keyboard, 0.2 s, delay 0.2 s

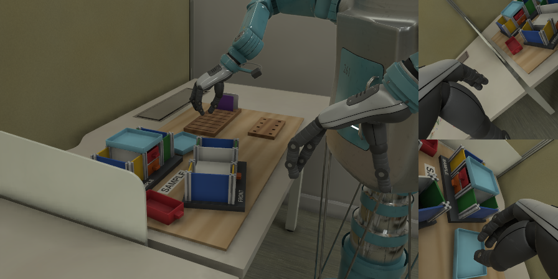R -3 380 1085, -10 98 15, -95 -5 -31, 13, tips 15 33 124, 24 61 125, 6 61 126. L 183 257 469, 0 100 0, 91 0 -40, 96, tips 15 12 123, 21 -106 124, 4 -106 125. Base. Camera 1278, 1 40 92, 100 -2 0

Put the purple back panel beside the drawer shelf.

R> a5 w47 q7
